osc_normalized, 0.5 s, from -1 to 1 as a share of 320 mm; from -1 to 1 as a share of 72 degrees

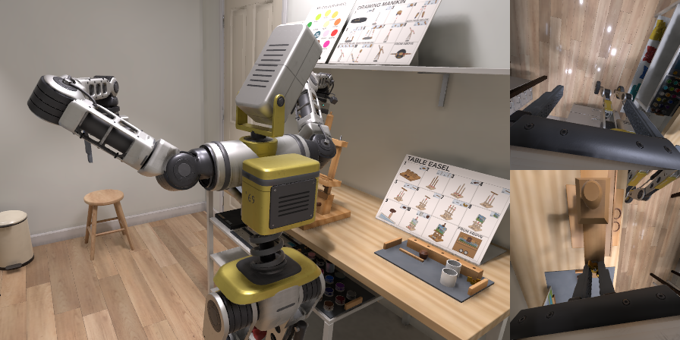R 417 -523 350, 0 21 -98, -24 95 21, 13. L 382 314 329, 0 0 -100, 0 -100 0, 110. Base. Camera -727 494 612, 81 -51 -29, -53 -85 3

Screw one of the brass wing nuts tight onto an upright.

[0.000, 0.000, 0.000, 0.003, 0.159, -0.756, 1.00, 0.000, 0.000, 0.000, 0.000, 0.000, 0.000, -1.00, 0.000, 0.000, 0.000]
